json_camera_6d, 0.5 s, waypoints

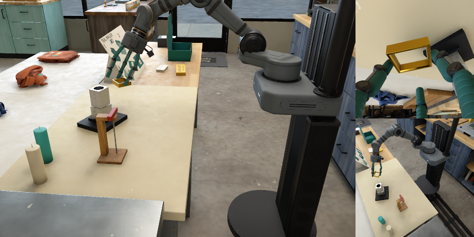R -259 -172 1317, -44 89 11, 84 45 -30, 77. Base. Camera 566, 0 -89 -45
{"arm": {"position": [-0.259, -0.172, 1.317], "rotation": [0.317, 0.039, 0.948, 0.839, 0.454, -0.299], "gripper": 0.077}, "base": [0.000, 0.000, 0.000]}

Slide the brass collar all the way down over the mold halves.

{"arm": {"position": [-0.291, -0.198, 1.206], "rotation": [0.718, 0.178, 0.673, 0.449, 0.621, -0.643], "gripper": 0.069}, "base": [0.000, 0.000, 0.000]}
